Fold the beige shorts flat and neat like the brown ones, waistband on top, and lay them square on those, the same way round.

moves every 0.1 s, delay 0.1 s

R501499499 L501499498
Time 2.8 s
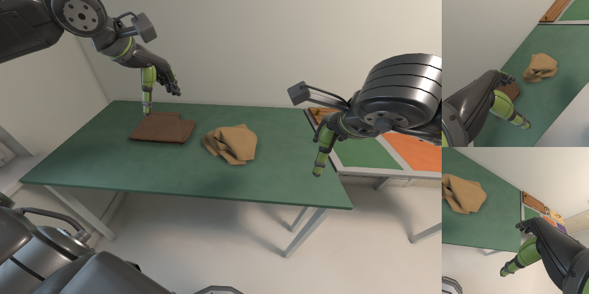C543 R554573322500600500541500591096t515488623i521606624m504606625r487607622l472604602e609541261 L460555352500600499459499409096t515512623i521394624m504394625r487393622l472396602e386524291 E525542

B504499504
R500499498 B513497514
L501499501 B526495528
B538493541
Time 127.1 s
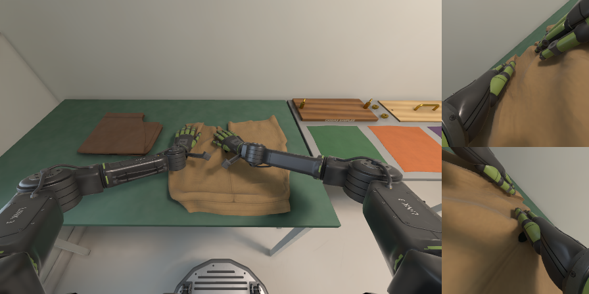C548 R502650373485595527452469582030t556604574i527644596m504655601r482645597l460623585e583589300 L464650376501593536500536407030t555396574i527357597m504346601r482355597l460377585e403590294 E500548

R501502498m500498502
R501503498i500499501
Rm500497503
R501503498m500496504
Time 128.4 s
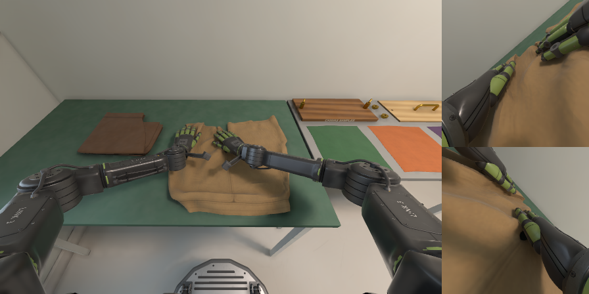C548 R502651373484595528452467582030t556604574i527644596m504655600r482645597l460623585e583591299 L464650377501593536500536407030t555396574i527357597m504346601r482355597l460377585e403590294 E500548

R501505497 L500501499
L500501499
Rm500491509 L500501499
Rm500491510 L500501500
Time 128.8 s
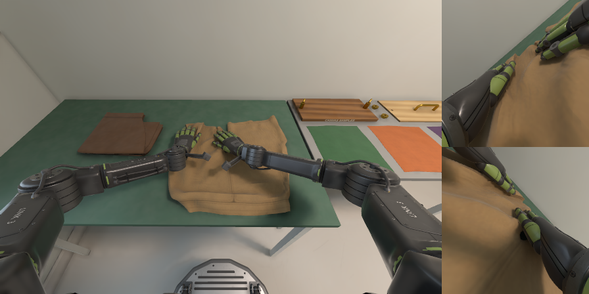C548 R502651373484594529452467581030t556604574i527644596m504655600r482645597l460623585e583591299 L464651377501593536500536407030t555396574i527357597m504346601r482355597l460377585e403590294 E500548

R501506497 L501501499
Rm500490510 L501501499
Ri500497504m500490511 L501501499
Rm500489511 L500501500
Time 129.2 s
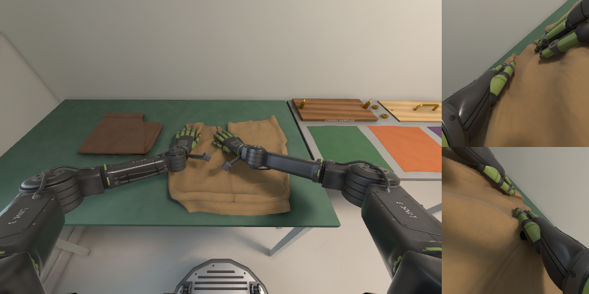C548 R502651373484594529452467581030t556604574i527644596m504655600r482645597l460623585e583591299 L464651377501593536500536407030t555396574i527356597m504346601r482355597l460377585e403591294 E500548

L500501499
Rm500489511
Rm500489511
Li500501500
hold
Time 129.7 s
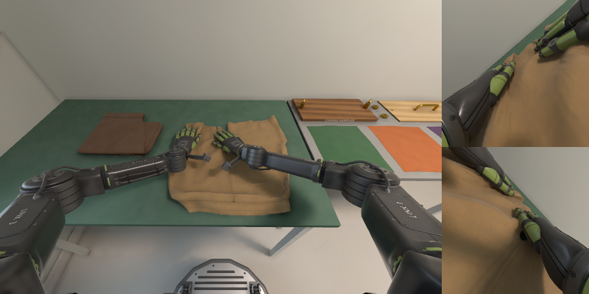C548 R502651373483594529452466581030t556604574i527643597m504654601r482645597l460623585e583591299 L464652377501593536500536407030t555396574i527356597m504346601r482355597l460377585e403591294 E500548

Ri500497502m501488512
L499500500
L497500500i500501501
L494500500
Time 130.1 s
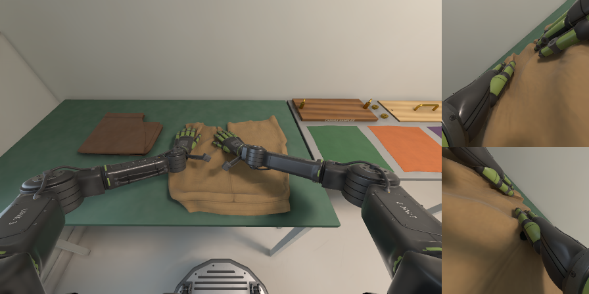C548 R502651373483594529453466581029t556604574i527643597m504654601r482645597l460623585e583591299 L464652377501593536500536407030t555396574i527356596m504346601r482355597l460377585e403591294 E500548

Ri500498503 L493500500i500501502
L492501500500499501500
Rm501487513 L492501499
Ri500498502 L492501500500500500500
